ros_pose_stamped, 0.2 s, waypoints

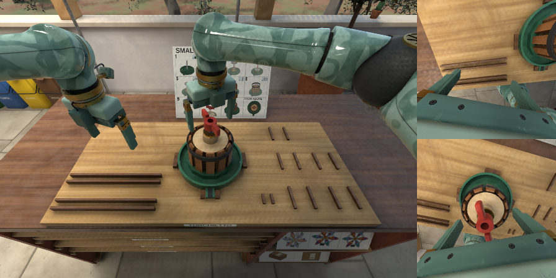R 511 -7 218, 0 0 -100, 43 -90 0, 110. L 443 244 219, 0 0 -100, -34 -94 0, 110. Base. Head 0 48. Camera 138 0 553, 67 0 -74, 0 -100 0
right_pose: {position: {x: 0.5113, y: -0.0073, z: 0.2178}, orientation: {x: -0.975, y: -0.221, z: 0.001, w: 0.001}}
right_gripper: {position: 0.1100}
left_pose: {position: {x: 0.4430, y: 0.2441, z: 0.2191}, orientation: {x: 0.985, y: -0.174, z: 0.000, w: 0.002}}
left_gripper: {position: 0.1100}
base: {forward: 0.0000, left: 0.0000, turn_left: 0.000}
head: {pan: -0.001, tilt: 0.837}

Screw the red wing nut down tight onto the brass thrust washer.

right_pose: {position: {x: 0.5409, y: -0.0171, z: 0.2222}, orientation: {x: -0.975, y: -0.222, z: 0.001, w: 0.001}}
left_pose: {position: {x: 0.4432, y: 0.2443, z: 0.2190}, orientation: {x: 0.985, y: -0.174, z: 0.000, w: 0.002}}
